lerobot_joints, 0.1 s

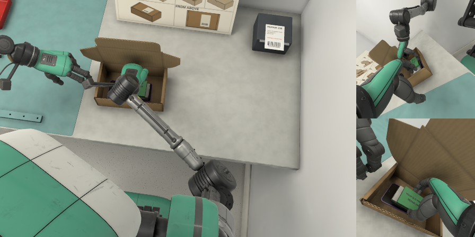R joints 35 12 -53 96 3 -82 52, 495 19 853, 0 0 -100, 100 3 0, 51, tips 15 13 124, 24 79 125, 6 79 125, -10 43 56, -22 42 51. L joints 35 52 -36 93 103 -71 -71, 459 189 902, 4 -21 -98, -5 98 -21, 74, tips 15 -3 125, 23 -91 126, 6 -91 125, -10 -41 66, -22 -39 59. Torso joints 306. Base. Camera 49 -169 1829, 34 2 -94, 14 -99 3
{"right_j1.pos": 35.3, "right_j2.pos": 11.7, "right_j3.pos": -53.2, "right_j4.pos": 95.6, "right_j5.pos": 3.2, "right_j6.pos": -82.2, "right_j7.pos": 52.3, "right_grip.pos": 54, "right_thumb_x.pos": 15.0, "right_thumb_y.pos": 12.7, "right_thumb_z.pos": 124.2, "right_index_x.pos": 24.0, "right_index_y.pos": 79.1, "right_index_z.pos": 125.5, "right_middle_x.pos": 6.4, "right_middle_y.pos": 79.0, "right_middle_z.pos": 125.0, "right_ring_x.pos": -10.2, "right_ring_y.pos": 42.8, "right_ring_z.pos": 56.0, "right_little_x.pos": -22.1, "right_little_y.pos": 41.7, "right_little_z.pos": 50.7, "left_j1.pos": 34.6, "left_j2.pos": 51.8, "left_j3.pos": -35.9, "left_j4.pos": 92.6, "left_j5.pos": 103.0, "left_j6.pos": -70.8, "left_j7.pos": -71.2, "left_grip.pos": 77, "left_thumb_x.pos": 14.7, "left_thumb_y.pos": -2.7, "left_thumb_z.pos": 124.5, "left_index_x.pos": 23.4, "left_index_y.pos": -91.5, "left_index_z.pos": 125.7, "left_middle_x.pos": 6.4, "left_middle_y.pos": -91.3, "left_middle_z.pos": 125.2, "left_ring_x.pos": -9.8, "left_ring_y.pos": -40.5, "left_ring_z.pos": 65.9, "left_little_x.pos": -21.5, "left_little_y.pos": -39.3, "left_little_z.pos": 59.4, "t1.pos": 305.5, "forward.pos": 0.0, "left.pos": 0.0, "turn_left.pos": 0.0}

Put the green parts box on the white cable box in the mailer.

{"right_j1.pos": 34.9, "right_j2.pos": 11.8, "right_j3.pos": -53.5, "right_j4.pos": 94.6, "right_j5.pos": 2.7, "right_j6.pos": -80.8, "right_j7.pos": 52.6, "right_grip.pos": 38, "right_thumb_x.pos": 15.6, "right_thumb_y.pos": 21.1, "right_thumb_z.pos": 123.6, "right_index_x.pos": 23.7, "right_index_y.pos": 75.4, "right_index_z.pos": 124.9, "right_middle_x.pos": 6.3, "right_middle_y.pos": 74.2, "right_middle_z.pos": 124.1, "right_ring_x.pos": -10.7, "right_ring_y.pos": 42.3, "right_ring_z.pos": 56.6, "right_little_x.pos": -21.7, "right_little_y.pos": 41.7, "right_little_z.pos": 50.6, "left_j1.pos": 34.6, "left_j2.pos": 51.8, "left_j3.pos": -35.9, "left_j4.pos": 92.6, "left_j5.pos": 103.0, "left_j6.pos": -70.8, "left_j7.pos": -71.2, "left_grip.pos": 77, "left_thumb_x.pos": 14.8, "left_thumb_y.pos": -2.4, "left_thumb_z.pos": 124.5, "left_index_x.pos": 23.6, "left_index_y.pos": -90.6, "left_index_z.pos": 125.7, "left_middle_x.pos": 6.4, "left_middle_y.pos": -91.7, "left_middle_z.pos": 125.2, "left_ring_x.pos": -9.8, "left_ring_y.pos": -40.6, "left_ring_z.pos": 65.9, "left_little_x.pos": -21.3, "left_little_y.pos": -39.4, "left_little_z.pos": 59.4, "t1.pos": 305.5, "forward.pos": 0.0, "left.pos": 0.0, "turn_left.pos": 0.0}
